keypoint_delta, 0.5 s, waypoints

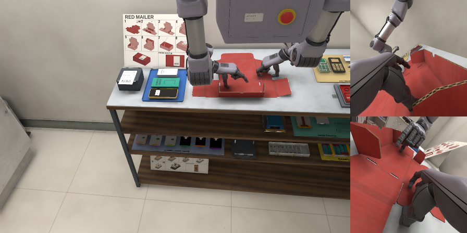R 404 987 1233, -9 100 2, -98 -9 16, 31, tips 16 14 109, 24 76 110, 5 43 75, -11 40 67, -27 38 60. L 234 947 1148, 47 88 -5, -88 47 7, 60, tips 15 5 122, 25 -97 126, 5 -43 75, -11 -40 66, -27 -38 60. Base. Camera 987, -6 71 70, 100 9 0

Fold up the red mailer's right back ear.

R499482498469499506498497501t500504500i500500501m500500500r500500500l500500500 L498514497502503501516486497t492511497i500500500m500500500r500499499l500500500 B500500500
